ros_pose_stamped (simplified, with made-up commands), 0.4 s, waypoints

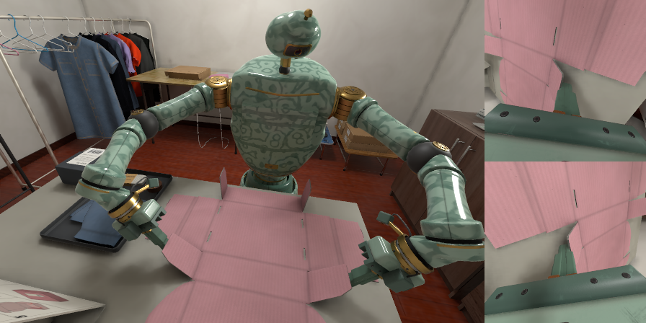R 664 -233 799, 1 56 -83, 0 83 56, 0. L 667 196 799, 1 -56 -83, 0 83 -56, 0. Base. Camera 967 -8 1266, -83 -13 -54, -17 98 4
right_pose: {position: {x: 0.6645, y: -0.2326, z: 0.7987}, orientation: {x: 0.003, y: 0.956, z: 0.295, w: 0.003}}
right_gripper: {position: 0.0000}
left_pose: {position: {x: 0.6671, y: 0.1956, z: 0.7992}, orientation: {x: -0.002, y: 0.956, z: -0.292, w: 0.003}}
left_gripper: {position: 0.0000}
base: {forward: 0.0000, left: 0.0000, turn_left: 0.000}

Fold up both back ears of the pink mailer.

right_pose: {position: {x: 0.6642, y: -0.1942, z: 0.8234}, orientation: {x: 0.002, y: 0.954, z: 0.301, w: 0.000}}
left_pose: {position: {x: 0.6670, y: 0.1571, z: 0.8242}, orientation: {x: -0.001, y: 0.955, z: -0.295, w: 0.002}}
base: {forward: 0.0000, left: -0.0001, turn_left: 0.000}
